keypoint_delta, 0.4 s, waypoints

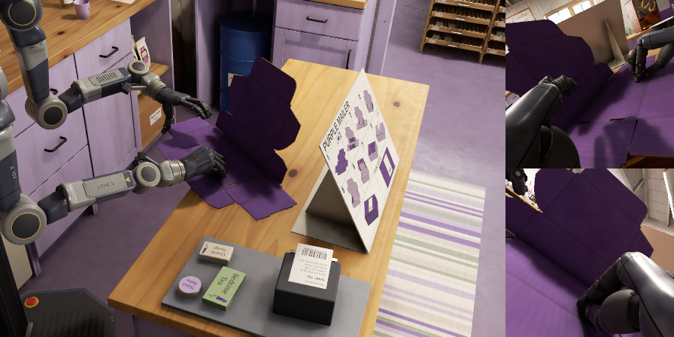R -62 898 1222, 55 74 40, 59 -68 44, 0, tips 12 49 121, 21 49 125, 3 53 127, -13 46 122, -27 49 109. L -166 885 1413, 38 80 -46, -78 54 31, 96, tips 15 37 106, 21 -130 107, 4 -130 108, -13 -131 104, -30 -124 85. Base. Camera 1810, 2 59 81, 100 -4 0

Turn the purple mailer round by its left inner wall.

R492504509508503482510504480t504498501i499495498m501495498r500499500l499500500 L551497537544502522541484555t499500500i500501500m500500500l500499499 B500500500
